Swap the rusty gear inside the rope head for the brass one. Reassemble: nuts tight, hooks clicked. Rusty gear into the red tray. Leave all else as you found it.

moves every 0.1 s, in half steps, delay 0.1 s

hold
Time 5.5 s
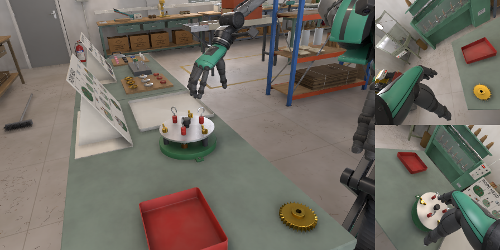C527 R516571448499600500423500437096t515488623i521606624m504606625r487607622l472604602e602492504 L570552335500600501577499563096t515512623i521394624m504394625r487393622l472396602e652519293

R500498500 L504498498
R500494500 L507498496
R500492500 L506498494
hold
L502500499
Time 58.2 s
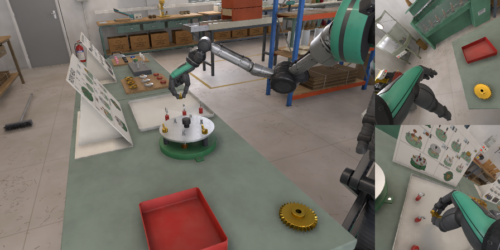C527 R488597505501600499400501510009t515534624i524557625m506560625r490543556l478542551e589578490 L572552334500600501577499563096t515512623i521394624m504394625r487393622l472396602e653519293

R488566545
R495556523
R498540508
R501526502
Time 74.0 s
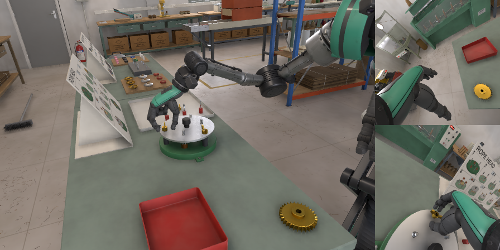C527 R478596436499600500400499496031t515523625i524568626m507569626r490540566l479539559e573577477 L571552334500600501577499563096t515512623i521394624m504394625r487393622l472396602e653519293

Rt499502500i500500499m500500499
hold
Rt500505500i500494500m500494500
Rt500510500i500489501m500489501
Rt500505499i500497500m500497500
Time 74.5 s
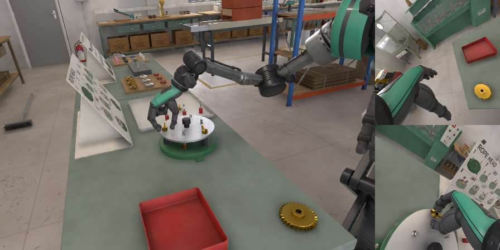C527 R478596436500600500400500496022t515528625i524565625m507565625r490540566l479539559e572576477 L571552334500600501577499563096t515512623i521394624m504394625r487393622l472396602e653519293

Rt500506499i499500499m500499499r500500499
Rt501509497i499499498m499498497r500500497l500501498
Rt501510498i499496499m499496499l501500497
Rt500506498i500497499r500500497l501500497
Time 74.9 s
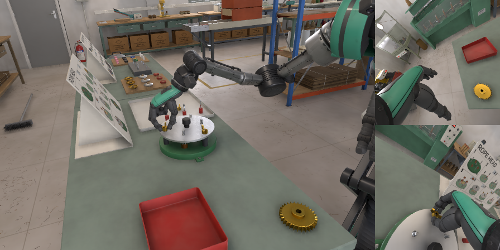C527 R478596436500600500400500496012t516535623i523562625m506562624r490540564l479539558e572576477 L571552334500600501577499563096t515512623i521394624m504394625r487393622l472396602e653519293

Ri500497499m500496499r500500497l501500497
Rt500506498i500496499r500500497
Rt500507498m500496498r500500497l500500498
Rr500501497l500500498
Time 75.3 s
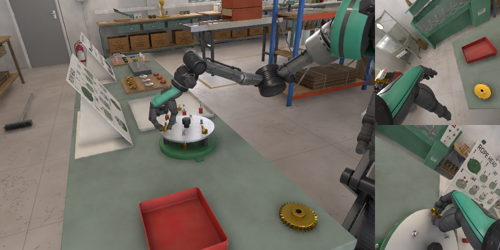C527 R478596436500600500400500496011t516535623i524561625m506561625r490540560l479539554e572576477 L571552334500600501577499563096t515512623i521394624m504394625r487393622l472396602e653519293

R500494500t500508498l500501498
R500488500r500501498
R500476500t500509498i499496499m500496499l500501499
R500464500m500495498r499501499l500501499
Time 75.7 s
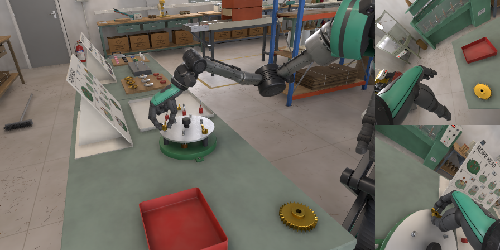C527 R478594436500600500400500496011t516535624i524561625m506561625r490541558l479540552e572576477 L571552334500600501577499563096t515512623i521394624m504394625r487393622l472396602e653519293

R498458522500506500500t500509497i499495499r499501499
R495462557500514500500t500510497m500494498l500501499
R493472588500520500500i499494498r500501499
R493484604499518498500t500511497
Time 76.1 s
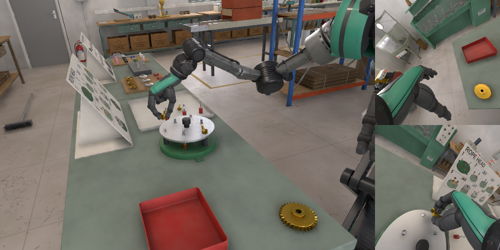C527 R477587443500600500400500502010t515536624i524561625m506561625r490542557l478541551e570574478 L571552334500600501577499563096t515512623i521394624m504394625r487393622l472396602e653519293

R490494608500516500500r500501499
R490500608500514500500t500512496m500493497
R491506605500512500500
R491512605502510499500i499494498
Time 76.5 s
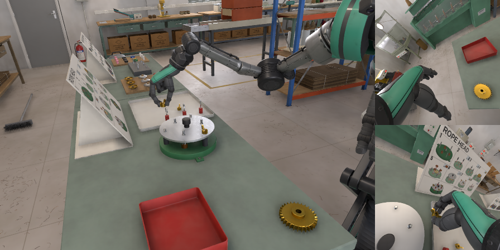C527 R475586465500600499401500513010t515536624i523560625m506561625r490543556l478542551e573573483 L571552334500600501577499563096t515512623i521394624m504394625r487393622l472396602e653519293

R491518605503510501500
R491524605503512501500
R491530601501512502500
R492538598500512500500
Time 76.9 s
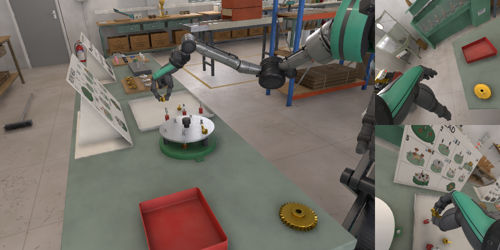C527 R473590487500600500402500521010t515536624i524560625m506561625r490543556l478542551e576572486 L571552334500600501577499563096t515512623i521394624m504394625r487393622l472396602e653519293

R492550591500514500500
R494562581501516502500
R495568562503514501500
R498564538503512501500
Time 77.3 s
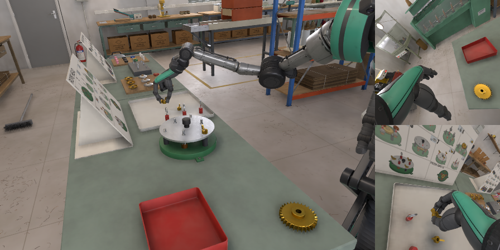C527 R472601505500600499405500530010t515536624i524560625m506561625r490543556l478542551e577572487 L571552334500600501577499563096t515512623i521394624m504394625r487393622l472396602e653519293

R498550517503508501500
R500536504501504502500
R500522500
R499514498
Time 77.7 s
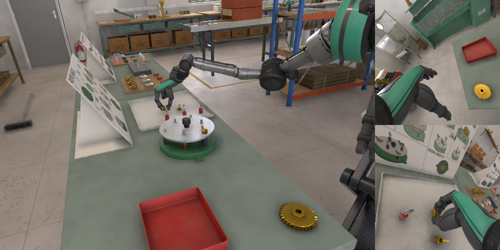C527 R472611508500600500406500535010t515536624i524560625m506561625r490543556l478542551e577574486 L571552334500600501577499563096t515512623i521394624m504394625r487393622l472396602e653519293

R499506498t500506498i499497499m500497499
R500502500t500501500i500499500m500499500
Rt500499500i500501500m500501500
Rt500499500i500502500m500502500
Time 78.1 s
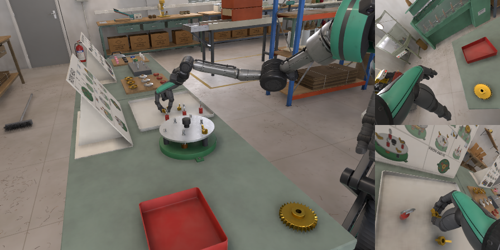C527 R472612508500600500406500535012t515534624i524561625m506562625r490543556l478542551e577574486 L571552334500600501577499563096t515512623i521394624m504394625r487393622l472396602e653519293

Rt500498500i500503500m500502500
Rt500498500i500503500m500503500
Rt500497500i500503500m500503500
Rt500496500r500500503l500499504
Rt500496500r500499504l500499503
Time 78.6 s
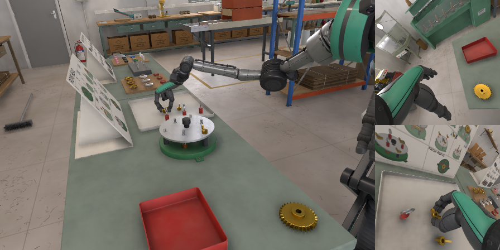C527 R472612508500600500406500535018t515531624i524564625m506565625r490543556l478542551e577574486 L571552334500600501577499563096t515512623i521394624m504394625r487393622l472396602e653519293

Ri500501500r500498507l501498506
Rr500499504l500499503
Rr500501503l500500503
Rr500500502l500500502
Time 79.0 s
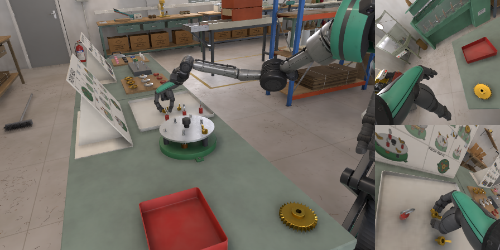C527 R472612508500600500406500535023t515528624i524566625m506566625r490541562l478539557e577574486 L571552334500600501577499563096t515512623i521394624m504394625r487393622l472396602e653519293

Rr500500502l501499502
Rl501500501
R500492500t500497500i500502500m500502500r500499501l501500501
R502480499r500499501l500500501
R502462499r500499501
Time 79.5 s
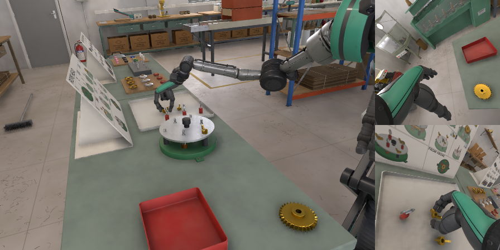C527 R472611508500600500406500535026t514526624i524567625m506567625r490541565l479539559e577574486 L571552334500600501577499563096t515512623i521394624m504394625r487393622l472396602e653519293

R502446499e496484514
R507440480499492503500t501495500i500506500m500505500r500500501e508492514
R522444447500480509500t501490500i500511500m500511500
R535454422501474511500t500490500
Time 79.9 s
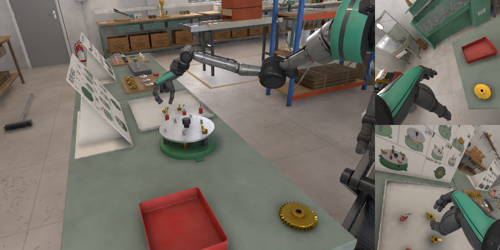C527 R473600503497600500404497529038t515521624i524573625m506573625r490540566l478539560e580573488 L571552334501600501577499563096t515512623i521394624m504394625r487393622l472396602e653519293

R538462416501478511500t500494500
R536470415499482507500
R534476416498484505500
R534478416500486504500
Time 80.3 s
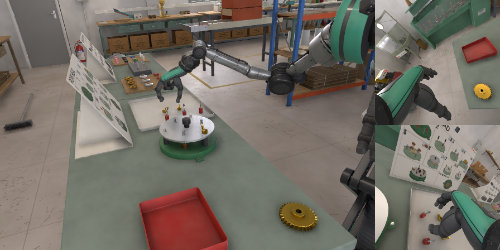C527 R479593488491600500402491517049t515515624i524579625m506579625r490540566l478539560e586578487 L572552334501600501577499563096t515512623i521394624m504394625r487393622l472396602e653519293

R536480415500486504500
R536482415498486505500
R535484413498486505500
R535484413500488504500
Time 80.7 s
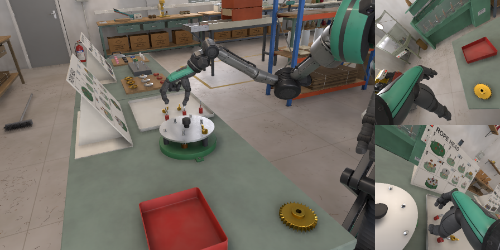C527 R486589471486599499401486507049t515514624i524579625m506579625r490540566l478539560e590583485 L571552334501600501577499563096t515512623i521394624m504394625r487393622l472396602e653519293

R535484413500488504500
R536486415498486505500e510508497
R536488415498484505500
R536488415498484505500
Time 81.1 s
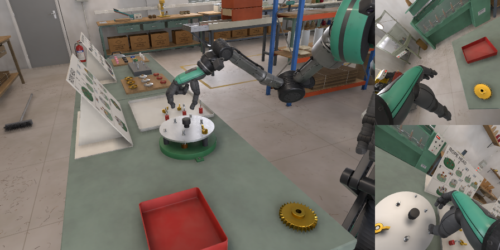C527 R494586451482598498402482497049t515514624i524579625m506579625r490540566l478539560e594586483 L571552334501600501577499563096t515512623i521394624m504394625r487393622l472396602e653519293

R536488415499484507500
R533490423500480509500
R527492436500476509500
R516500457499480507500
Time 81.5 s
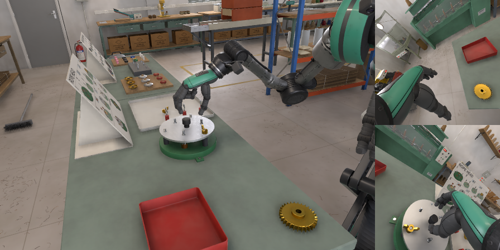C527 R500584437477597496404477486049t515514624i524579625m506579625r490540566l478539560e595587482 L571552334500600501577499563096t515512623i521394624m504394625r487393622l472396602e653519293

R500512484
R493518499
R491516505500498500500
R495510503
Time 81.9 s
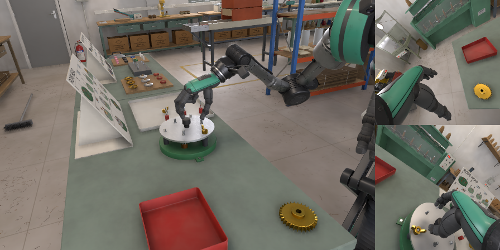C527 R500586433475597494406474479049t515514624i524579625m506579625r490540566l478539560e597588482 L571552334500600501577499563096t515512623i521394624m504394625r487393622l472396602e653519293

hold
hold
hold
R488508474
R478516455500502500500
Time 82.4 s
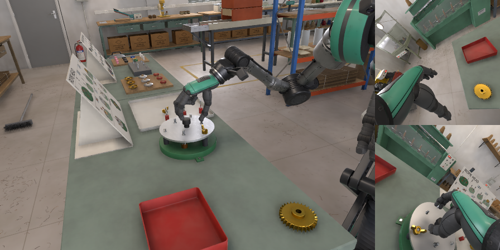C527 R499587433475597494406474479049t515514624i524579625m506579625r490540566l478539560e596588481 L572552334500600501577499563096t515512623i521394624m504394625r487393622l472396602e653519293

R482522462
R493524483
R500524496
R504522495
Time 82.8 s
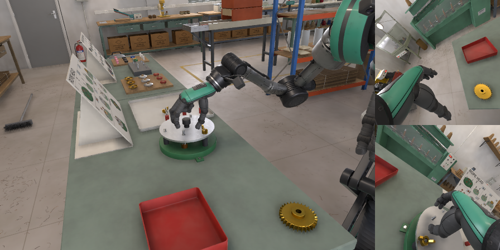C527 R496592427475597495406475479049t515514624i524579625m506579625r490540566l478539560e594589479 L571552334501600501577499563096t515512623i521394624m504394625r487393622l472396602e653519293

R513514486
R523504479
R530500484
R535500493
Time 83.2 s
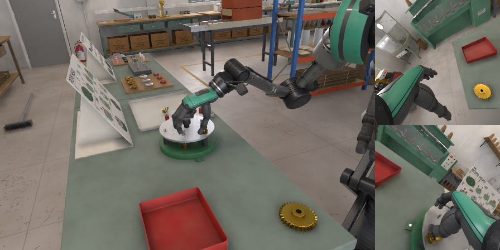C527 R499594425475597495406474479049t515514624i524579625m506579625r490540566l478539560e596590478 L571552334500600501577499563096t515512623i521394624m504394625r487393622l472396602e653519293

R535500506
R530500518t500496500
R521500527
R514500534t499495500
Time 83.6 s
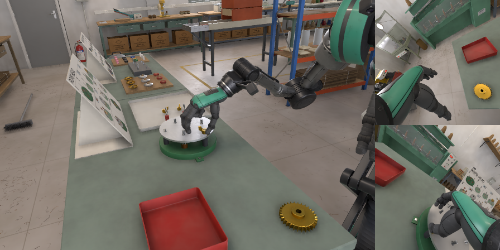C527 R505594425475597495406474479047t516517624i524579625m506579625r490540566l478539560e601591480 L571552334500600501577499563096t515512623i521394624m504394625r487393622l472396602e653519293

R499498539
R483498541t498497500
R467498532
R457498517t496499500
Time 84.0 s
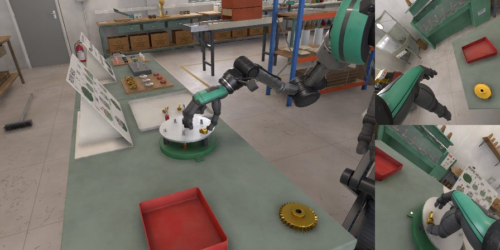C527 R505594433475597494406474480052t517512624i524579625m506579625r490540566l478539560e604589482 L572552334500600501577499563096t515512623i521394624m504394625r487393622l472396602e653519293

R454498495t496502500
R460498476e458492493
R476498461t499505500
R493498454t501506500
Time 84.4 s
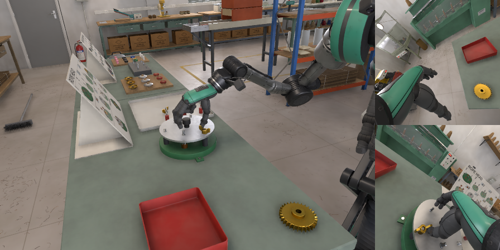C527 R496594431475597495405475479055t512509624i524579625m506579625r490540566l478539560e596588481 L571552334500600501577499563096t515512623i521394624m504394625r487393622l472396602e653519293

R516500457t502507500
R533498464t504506500
R545500482t506503500
R548502501
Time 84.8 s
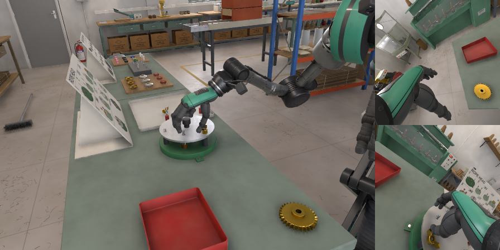C527 R500593424475597495406474479045t511519624i524579625m506579625r490540566l478539560e597589479 L571552334501600501577499563096t515512623i521394624m504394625r487393622l472396602e653519293

R542502523t505496501
R529502537t503494501
R509500545t501493501
R488500545t498494500
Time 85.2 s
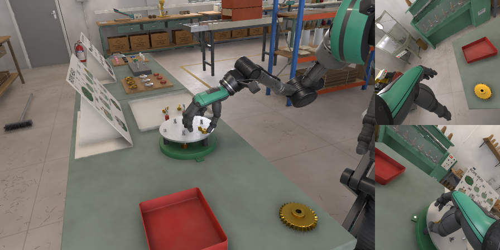C527 R506594427475597495406474479045t518519624i524579625m506579625r490540566l478539560e603590481 L572552334500600501577499563096t515512623i521394624m504394625r487393622l472396602e653519293

R469500535t497495500
R457498521t495497500
R454498500t494500500
R458498482
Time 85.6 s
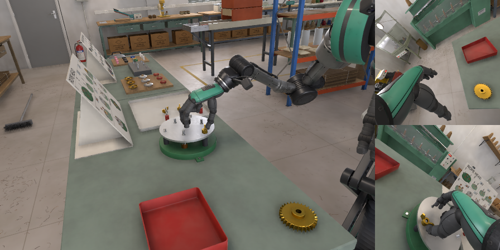C527 R501594434475597495405475480055t518509625i524579625m506579625r490540566l478539560e600588483 L572552334500600501577499563096t515512623i521394624m504394625r487393622l472396602e653519293

R474500464t496505500
R490498456t499506500
R510498456t501507500
R527498462t504506500
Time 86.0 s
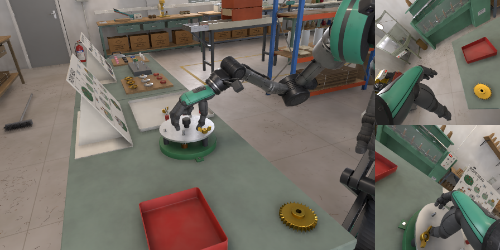C527 R496594427475597495406475479052t510512624i524579625m506579625r490540566l478539560e594588480 L571552334500600501577499563096t515512623i521394624m504394625r487393622l472396602e653519293

R542500477t506504500
R549500494t507501500
R544502517t506497500
R532502535t504495500e543496525
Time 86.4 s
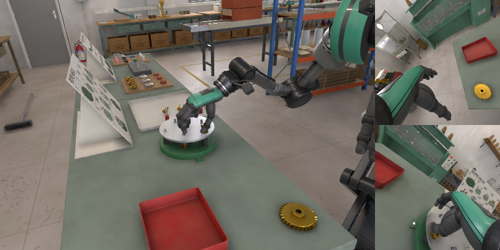C527 R503593424475597495406474479044t514520624i524579625m506579625r490540566l478539560e598590480 L571552334501600501577499563096t515512623i521394624m504394625r487393622l472396602e653519293

R513502545t501493500
R493500547t499493500
R473498538t497494500
R461498524t495496500
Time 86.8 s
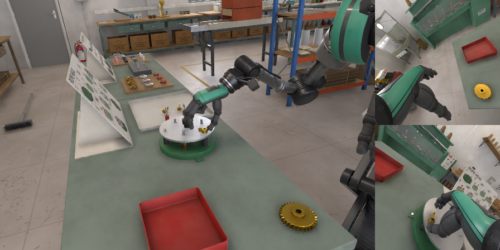C527 R506593431475597494406474479048t520516624i524579625m506579625r490540566l478539560e604589484 L572552334500600501577499563096t515512623i521394624m504394625r487393622l472396602e653519293

R454498504t494499500
R456500485
R468500467t496505500
R485498456t499506501
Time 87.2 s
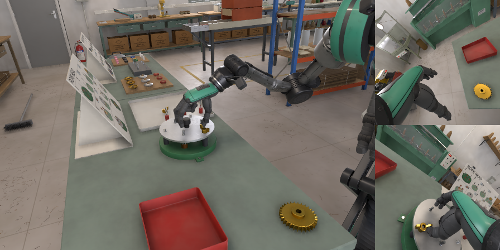C527 R497594432475597495405475480055t513509624i524579625m506579625r490540566l478539560e596587482 L572552334500600501577499563096t515512623i521394624m504394625r487393622l472396602e653519293

R507498455t501507501
R525498462t503506501
R539500476t505504500
R547500490t507502500
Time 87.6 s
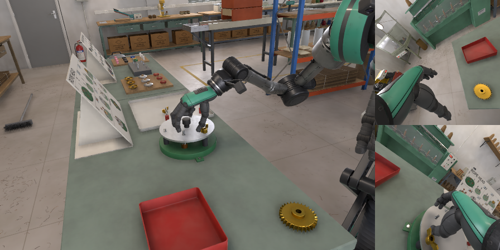C527 R498593425475597495406474479049t509515624i524579625m506579625r490540566l478539560e594588480 L571552334500600501577499563096t515512623i521394624m504394625r487393622l472396602e652519293

R545502512t506498500
R536502528t504495501
R521500534t502494501
R506500528t500493500
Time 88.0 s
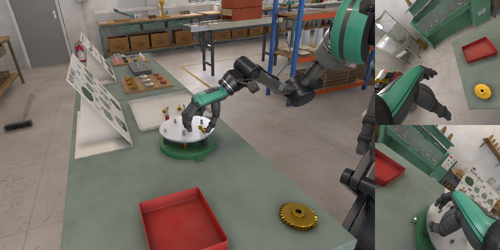C527 R507593427475597495406474479045t518519625i524579625m506579625r490540566l478539560e603589483 L572552334500600501577499563096t515512623i521394624m504394625r487393622l472396602e653519293

R498500517t498494500
Rt496495500
Rt496497500
Rt495498499
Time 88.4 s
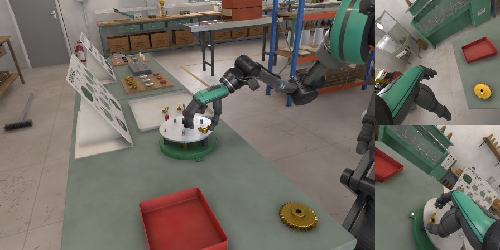C527 R507593430475597494406474480050t519514625i524579625m506579625r490540566l478539560e604589483 L571552334500600501577499563096t515512623i521394624m504394625r487393622l472396602e653519293

Rt495499499
R493500513t495499499
R487500525t495500500
R473498526
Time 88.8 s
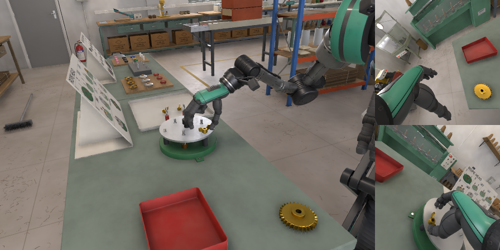C527 R506593431475597495406474480052t516512624i524579625m506579625r490540566l478539560e604588484 L572552334500600501577499563096t515512623i521394624m504394625r487393622l472396602e653519293

R462498518t496502500
R457498501e464490501
R459498483t498505500
R473498467t501505500
